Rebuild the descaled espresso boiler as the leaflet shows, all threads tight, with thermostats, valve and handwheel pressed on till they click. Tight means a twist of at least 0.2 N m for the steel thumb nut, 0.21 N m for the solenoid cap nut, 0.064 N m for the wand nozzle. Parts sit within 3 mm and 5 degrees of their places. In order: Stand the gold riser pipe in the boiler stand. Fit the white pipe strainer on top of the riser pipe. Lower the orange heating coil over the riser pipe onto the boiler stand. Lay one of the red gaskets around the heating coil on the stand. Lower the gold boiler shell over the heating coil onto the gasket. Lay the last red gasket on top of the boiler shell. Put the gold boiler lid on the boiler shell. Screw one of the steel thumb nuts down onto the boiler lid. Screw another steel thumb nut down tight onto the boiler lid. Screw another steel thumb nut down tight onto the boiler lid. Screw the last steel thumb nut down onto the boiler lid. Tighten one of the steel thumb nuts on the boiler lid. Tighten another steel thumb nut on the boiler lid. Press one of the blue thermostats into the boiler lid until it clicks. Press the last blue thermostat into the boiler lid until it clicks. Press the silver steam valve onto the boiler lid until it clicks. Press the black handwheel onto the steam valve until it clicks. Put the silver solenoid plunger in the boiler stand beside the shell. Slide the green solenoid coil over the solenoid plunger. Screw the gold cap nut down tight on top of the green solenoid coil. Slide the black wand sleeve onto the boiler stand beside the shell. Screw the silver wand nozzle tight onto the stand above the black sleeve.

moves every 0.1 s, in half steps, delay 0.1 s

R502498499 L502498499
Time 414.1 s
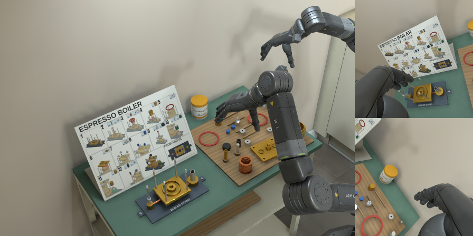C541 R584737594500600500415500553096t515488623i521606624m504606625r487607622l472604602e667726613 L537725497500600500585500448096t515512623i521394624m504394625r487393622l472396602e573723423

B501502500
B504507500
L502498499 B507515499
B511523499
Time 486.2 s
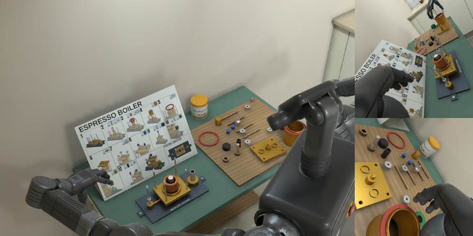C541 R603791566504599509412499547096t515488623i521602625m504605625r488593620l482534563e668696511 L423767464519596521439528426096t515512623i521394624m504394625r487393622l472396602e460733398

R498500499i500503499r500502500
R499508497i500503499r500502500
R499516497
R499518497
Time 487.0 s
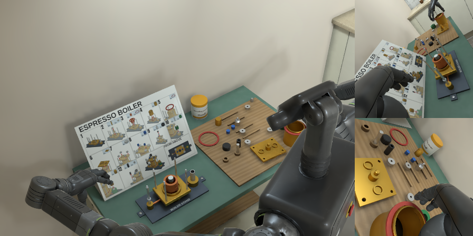C541 R603797566504599509412499547096t515488623i521606624m504606625r488598621l482534563e667697514 L423767464519596521439528426096t515512623i521394624m504394625r487393622l472396602e460733398

R499500497
hold
hold
Rt499503501m500495500r500501500
Ri501502499m499494501
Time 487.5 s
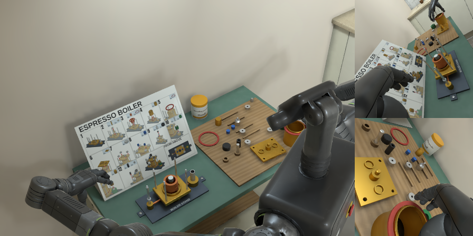C541 R603797566504599509412499547096t515488623i521606624m504606625r488599621l482534563e666697514 L423767464519596521439528426096t515512623i521394624m504394625r487393622l472396602e460733398

Rt499502500m499494501
Rt499499499m500494500
Rt499500499m500494500
Rt500505501i500502499m500494500
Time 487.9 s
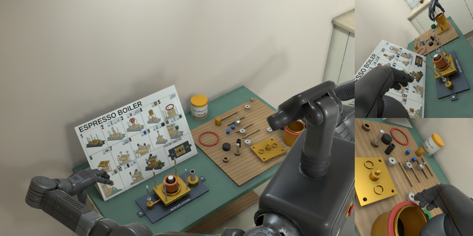C541 R603797566504599509412499547096t514490623i522604625m504598626r488600621l482534563e666697514 L423767464519596521439528426096t515512623i521394624m504394625r487393622l472396602e460733398

Rt501507501m500494500
Rt501507501
Rt501506500i500503499m500496500
Rt501508500i500503499m501494500
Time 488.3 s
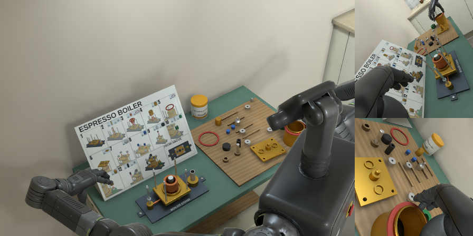C541 R603797566504599509412499547088t514495624i521602625m504593626r488600621l482534563e666697514 L423767464519596521439528426096t515512623i521394624m504394625r487393622l472396602e460733398

Rt501510501
Rt500513501m501494500
hold
R498494499t498513501m500494500
R498488499m500494500
R498482499
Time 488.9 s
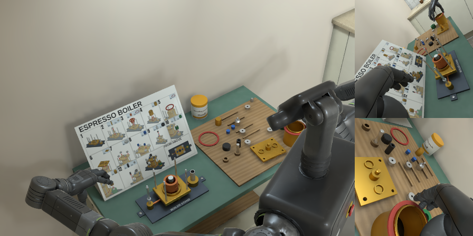C541 R603797566504599509412499547085t515499624i521603625m504595626r488600621l482534563e666697514 L423767464519596521439528426096t515512623i521394624m504394625r487393622l472396602e460733398

R498478499
R498474499
R499470497
R499474497
